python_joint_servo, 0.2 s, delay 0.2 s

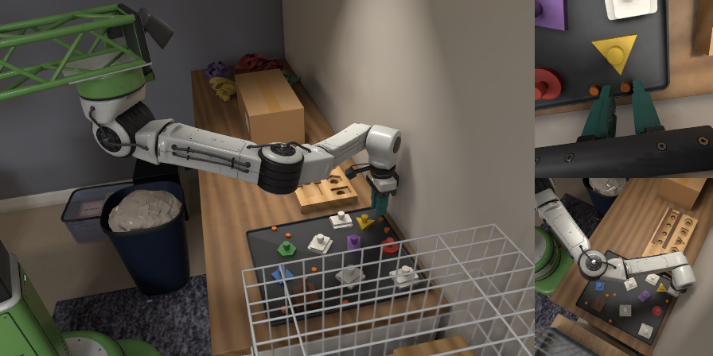R joints 51 79 -97 72 81 -80 41, 924 -235 60, 0 -1 -100, 32 95 -1, 24. Torso joints 418. Base. Camera 213 -927 852, 38 73 -57, 86 -50 -7
arm.servo_j([0.898, 1.379, -1.700, 1.259, 1.417, -1.389, 0.713])
arm.gripper.move(0.024)
torso.move(0.418)
base.move(0.000, 0.000, 0.000)

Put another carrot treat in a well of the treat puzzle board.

arm.servo_j([0.917, 1.350, -1.720, 1.286, 1.331, -1.309, 0.744])
